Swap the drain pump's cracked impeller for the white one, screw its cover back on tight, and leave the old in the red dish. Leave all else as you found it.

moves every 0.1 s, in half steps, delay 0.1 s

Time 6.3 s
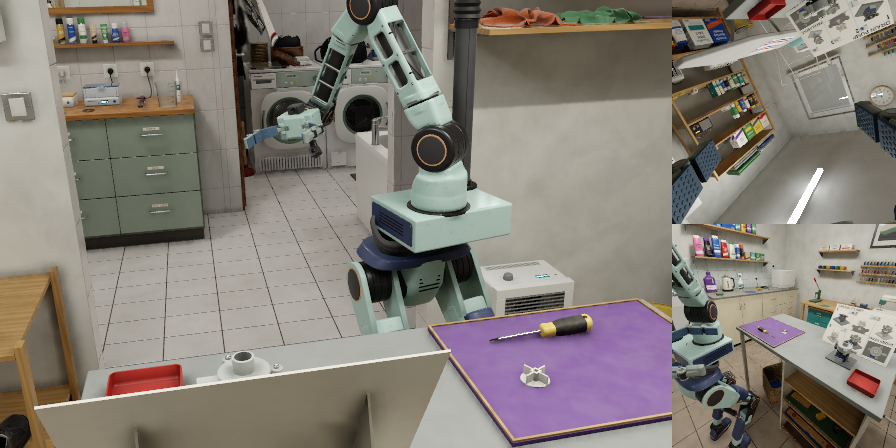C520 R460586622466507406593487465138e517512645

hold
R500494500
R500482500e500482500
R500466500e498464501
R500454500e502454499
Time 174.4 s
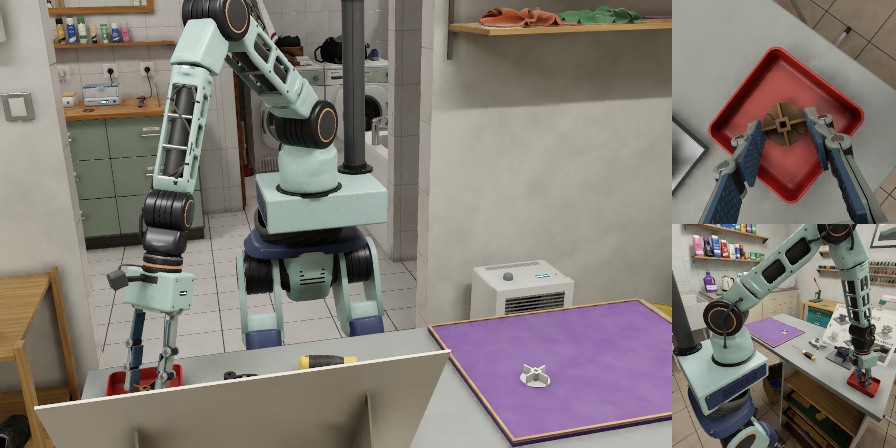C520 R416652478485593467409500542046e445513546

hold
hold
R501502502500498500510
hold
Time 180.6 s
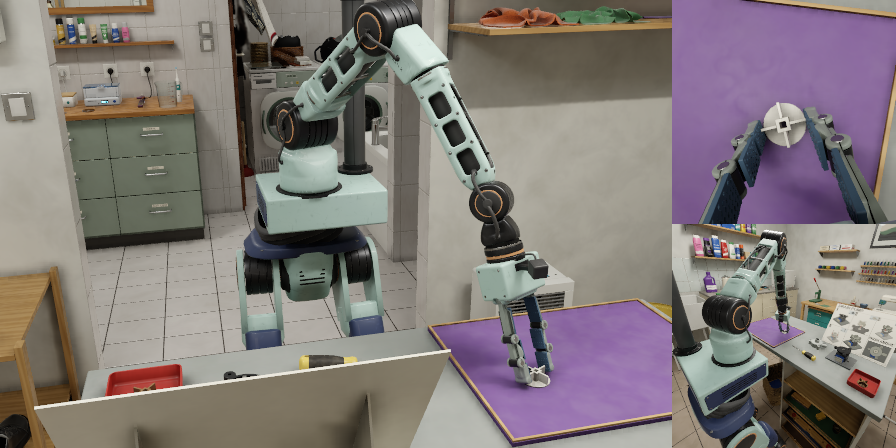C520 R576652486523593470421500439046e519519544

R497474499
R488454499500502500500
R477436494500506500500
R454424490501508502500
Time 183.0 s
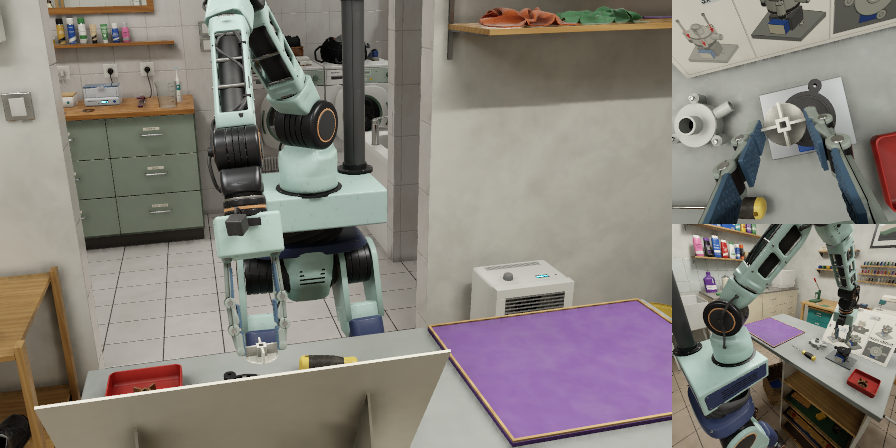C520 R464624461509593464403500476046e452503554

R475520495
R488510499
R497504499500502500500
hold
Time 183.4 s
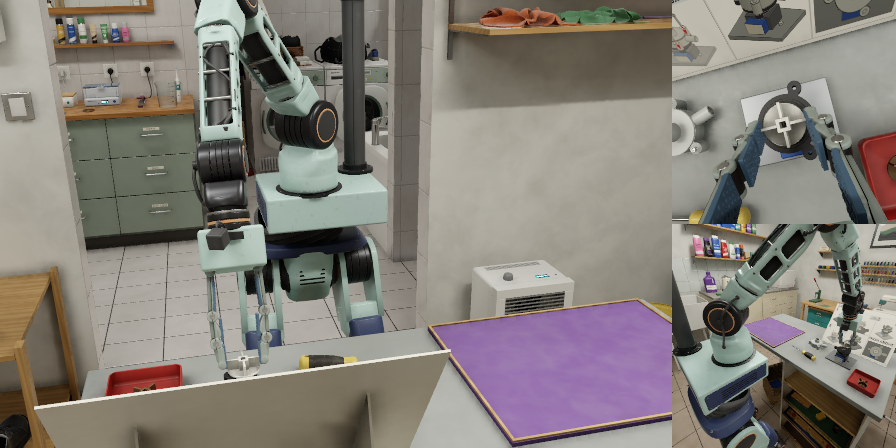C520 R459628460508593463403500478046e449506552

hold
R501504502
R499508503
R501506502
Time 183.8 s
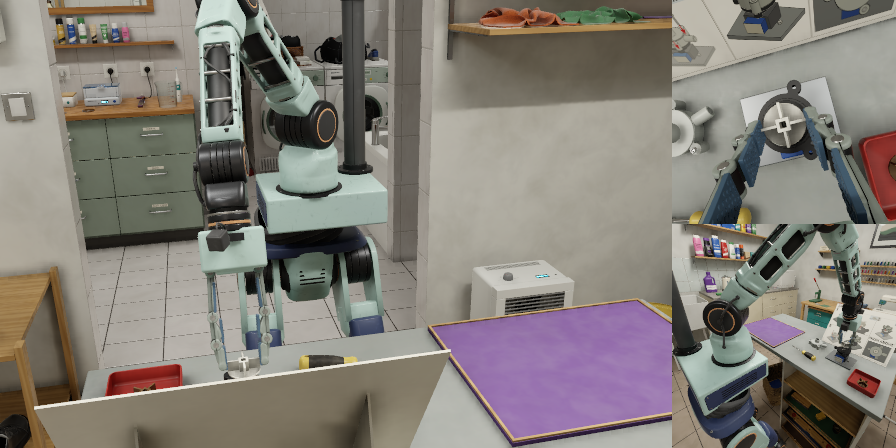C520 R460629460508593463402500478046e449506552

hold
hold
hold
R500502500
R500504500
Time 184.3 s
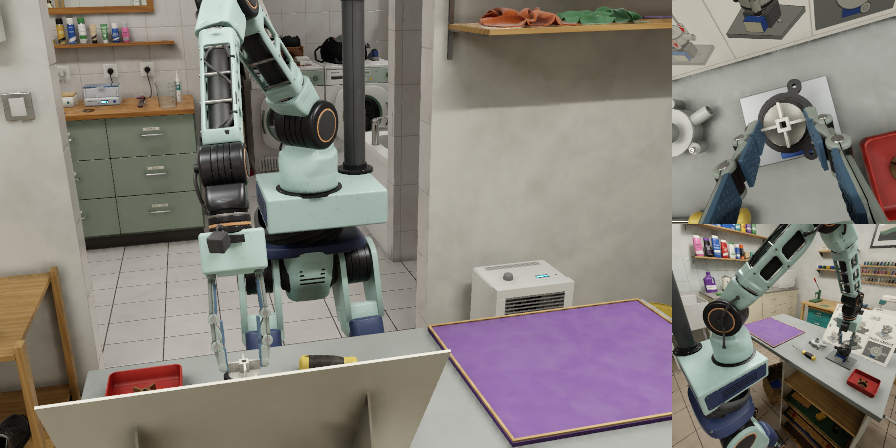C520 R460629460508593463402500478046e449507552

R500506500
R500506500
R500508500
R500510500
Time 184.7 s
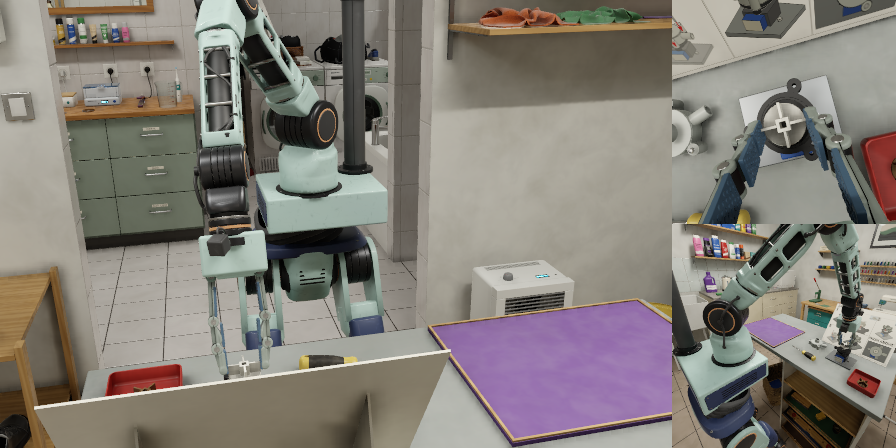C520 R460630460508593463402500478046e449507551

R500510500
R501514502
R501512502
R501510502
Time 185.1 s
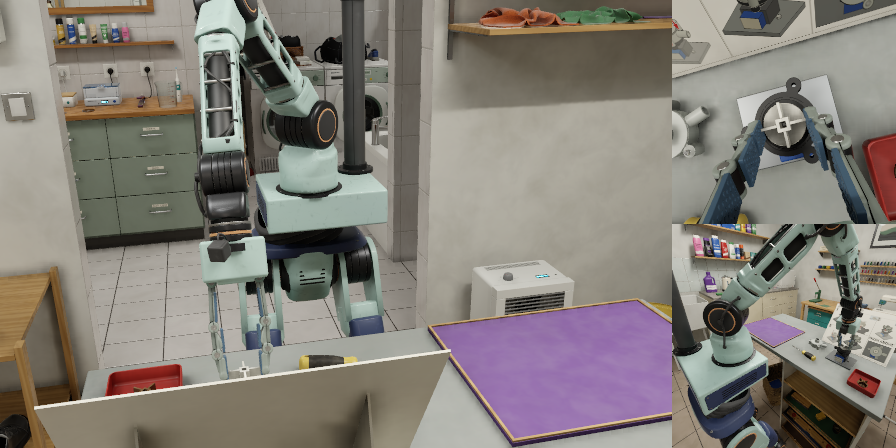C520 R460633460508592463402500478046e449508550

R499510503
R499512503
R499512503
R501510502
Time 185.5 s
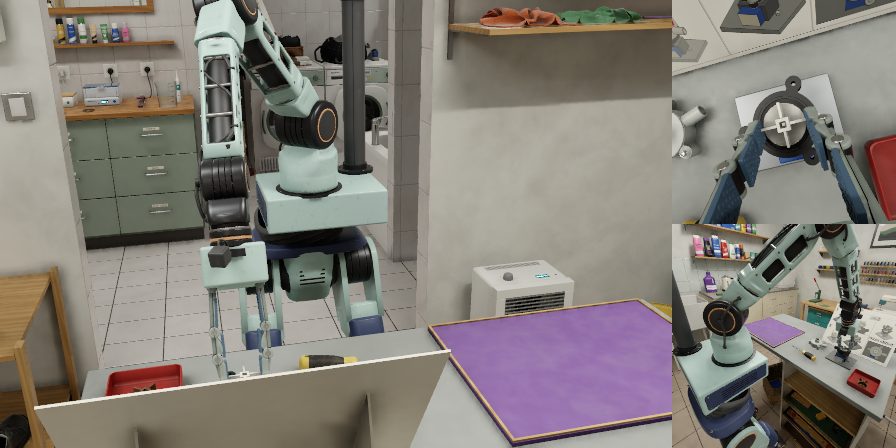C520 R460635460508592463402500478046e449509549

R501510502
R499514503
R500500500
hold
hold
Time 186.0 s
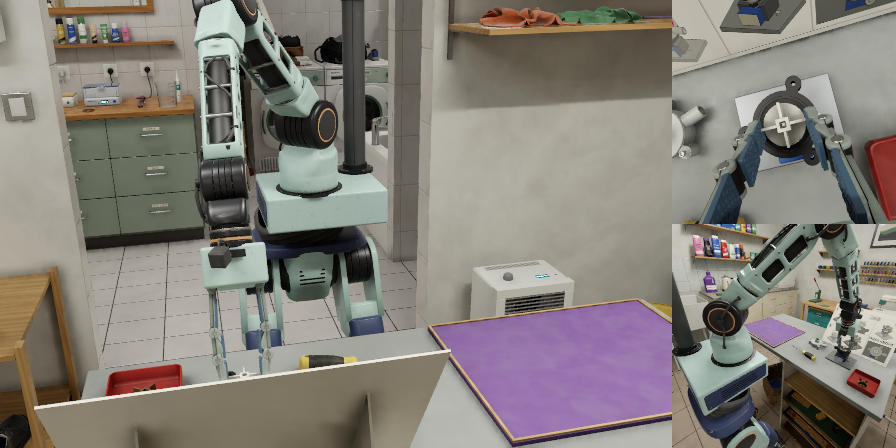C520 R460635460508592463402500478046e449509549

hold
hold
hold
R499502503500500500514
hold
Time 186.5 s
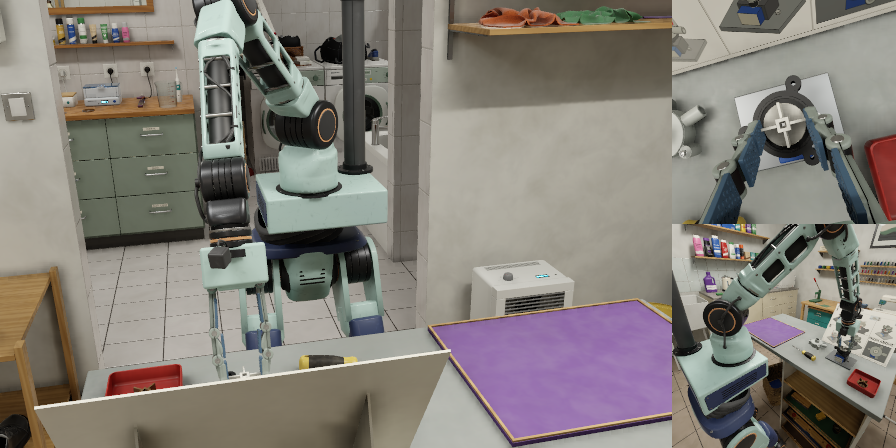C520 R460635460508593463402500478046e449509549

hold
hold
hold
hold
R501488502
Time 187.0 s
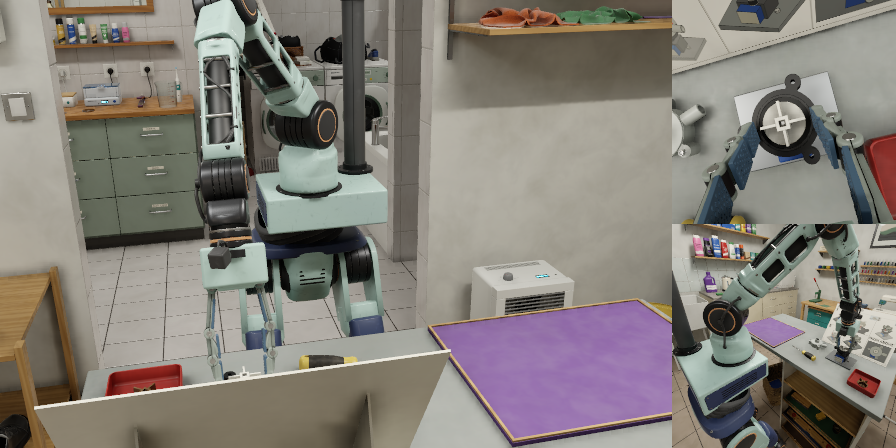C520 R459635460508593463402500478060e449509549

R503472505
R513450512500500500497
R531436516502500499496
R567442517
